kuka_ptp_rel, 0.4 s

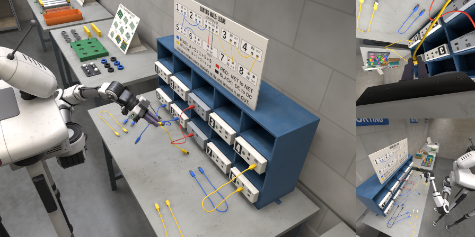R joints -85 91 54 141 -104 -61 -18, 610 -40 337, 57 -55 -61, 70 72 0, 11. Torso joints 601. Base. Camera 175 -976 1173, 39 68 -62, 87 -50 0

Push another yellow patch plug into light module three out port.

PTP_REL {A1 0.74, A2 13.02, A3 -10.15, A4 -2.49, A5 2.45, A6 0.49, A7 -20.60}
GRIP(0.0)
